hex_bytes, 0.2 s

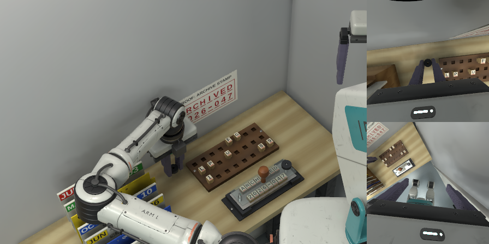R 322 961 902, 0 100 0, 100 0 -10, 128. L -141 1336 963, -6 99 9, 82 0 57, 26. Camera 2149, -7 76 64, 100 9 0

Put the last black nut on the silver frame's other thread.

8008008008008008000005E08DC6E584B7E8513FFC
